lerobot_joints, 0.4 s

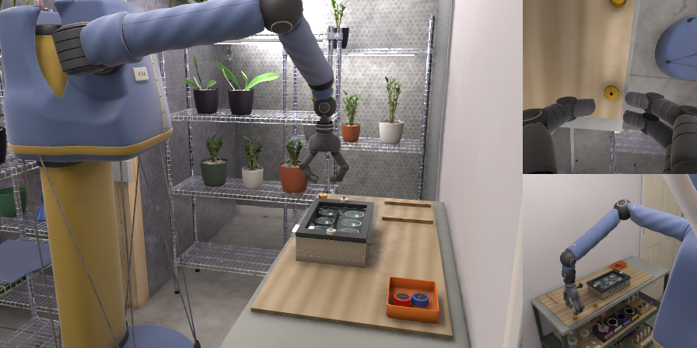R joints 102 0 -120 92 -61 10 4, 719 161 78, 0 -1 -100, -100 5 0, 39, tips 0 -31 158, 15 30 160, -15 30 160. Torso joints 757. Base. Camera 871 -1509 551, -21 94 -26, 98 22 -1
{"j1.pos": 101.7, "j2.pos": 0.5, "j3.pos": -119.6, "j4.pos": 91.8, "j5.pos": -60.7, "j6.pos": 10.3, "j7.pos": 3.8, "grip.pos": 26, "thumb_x.pos": 0.0, "thumb_y.pos": -31.4, "thumb_z.pos": 158.5, "index_x.pos": 15.2, "index_y.pos": 29.9, "index_z.pos": 160.2, "middle_x.pos": -15.2, "middle_y.pos": 30.3, "middle_z.pos": 160.4, "t1.pos": 757.0, "forward.pos": 0.0, "left.pos": 0.0, "turn_left.pos": 0.0}

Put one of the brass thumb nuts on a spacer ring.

{"j1.pos": 101.1, "j2.pos": 0.7, "j3.pos": -119.9, "j4.pos": 91.9, "j5.pos": -60.2, "j6.pos": 9.5, "j7.pos": 4.0, "grip.pos": 26, "thumb_x.pos": 0.0, "thumb_y.pos": -31.6, "thumb_z.pos": 159.3, "index_x.pos": 15.2, "index_y.pos": 29.7, "index_z.pos": 160.1, "middle_x.pos": -15.2, "middle_y.pos": 30.4, "middle_z.pos": 160.3, "t1.pos": 756.2, "forward.pos": 0.0, "left.pos": 0.1, "turn_left.pos": 0.0}
